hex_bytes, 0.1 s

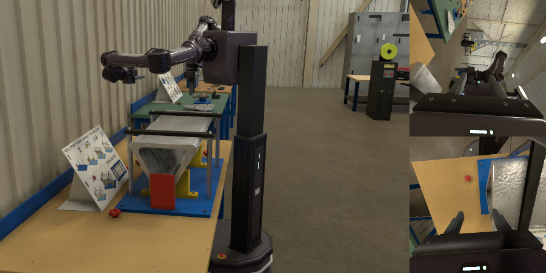R -66 339 2165, 0 100 0, -11 0 -99, 66. L -320 209 2019, 57 -1 82, -1 -100 -1, 52. Base. Camera 715, 0 27 96, 100 -2 0

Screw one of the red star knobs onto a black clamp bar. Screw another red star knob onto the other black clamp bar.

80280D7FF80080080066E7F98007F7800800800878800800800
